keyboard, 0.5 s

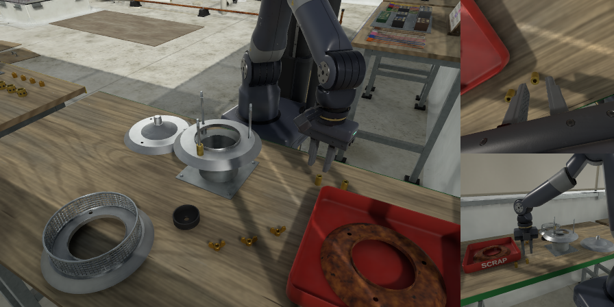R 208 440 554, 0 100 1, -77 -1 64, 26. Base. Camera 507, 0 60 80, 100 0 0

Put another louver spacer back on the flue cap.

> d5 f14 w1
